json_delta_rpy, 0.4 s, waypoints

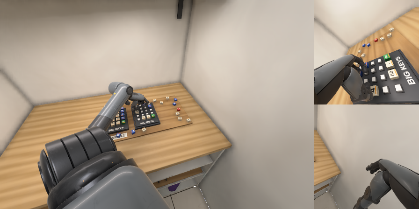R 448 -54 409, 0 0 -100, 100 -1 0, 96, tips 17 -13 122, 29 106 123, 6 107 125, -18 107 121. L 394 575 59, 3 -1 -100, -100 5 -3, 15, tips 17 -24 107, 26 -68 108, 6 -44 68, -13 -41 60. Base. Head 50 42. Camera 103 64 608, 48 57 -67, 76 -65 0

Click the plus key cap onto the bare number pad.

{"right": {"position": {"x": 1.0, "y": -0.3, "z": -0.7}, "rotation": {"roll": 0.0, "pitch": 0.1, "yaw": 0.0}}, "left": {"position": {"x": 105.8, "y": -20.0, "z": -0.4}, "rotation": {"roll": -0.2, "pitch": 0.9, "yaw": 25.8}, "thumb": {"thumb_x": 1.0, "thumb_y": 0.0, "thumb_z": 0.5}, "index": {"index_x": 0.0, "index_y": -0.1, "index_z": 1.0}, "middle": {"middle_x": 0.0, "middle_y": 0.9, "middle_z": 6.3}, "ring": {"ring_x": 0.1, "ring_y": 0.9, "ring_z": 5.9}}, "base": {"forward": -0.1, "left": 0.0, "turn_left": 0.0}}
